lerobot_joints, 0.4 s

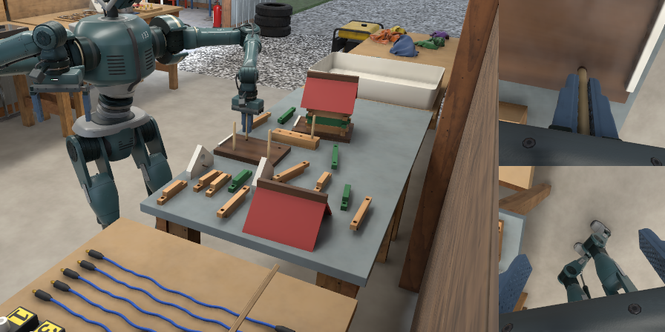R joints 112 77 -87 113 -76 109 -100, 365 -366 280, 1 0 -100, -66 -75 -1, 110. L joints 93 67 -109 116 -96 76 -23, 391 301 66, 0 1 -100, -96 -30 0, 9. Torso joints 432. Base. Camera 1475 -838 736, -60 65 -47, 72 70 4
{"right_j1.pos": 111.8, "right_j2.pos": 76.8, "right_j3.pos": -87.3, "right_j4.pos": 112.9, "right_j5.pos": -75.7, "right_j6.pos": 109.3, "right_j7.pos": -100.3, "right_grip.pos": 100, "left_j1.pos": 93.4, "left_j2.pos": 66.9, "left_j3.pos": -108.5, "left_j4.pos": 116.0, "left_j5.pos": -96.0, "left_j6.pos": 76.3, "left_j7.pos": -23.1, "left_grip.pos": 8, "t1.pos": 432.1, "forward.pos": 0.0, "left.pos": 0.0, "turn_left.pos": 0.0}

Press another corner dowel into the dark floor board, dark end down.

{"right_j1.pos": 111.8, "right_j2.pos": 76.2, "right_j3.pos": -87.3, "right_j4.pos": 112.4, "right_j5.pos": -75.7, "right_j6.pos": 109.4, "right_j7.pos": -100.2, "right_grip.pos": 100, "left_j1.pos": 91.2, "left_j2.pos": 66.2, "left_j3.pos": -109.5, "left_j4.pos": 114.7, "left_j5.pos": -97.7, "left_j6.pos": 73.6, "left_j7.pos": -23.2, "left_grip.pos": 0, "t1.pos": 430.9, "forward.pos": 0.0, "left.pos": 0.0, "turn_left.pos": 0.0}
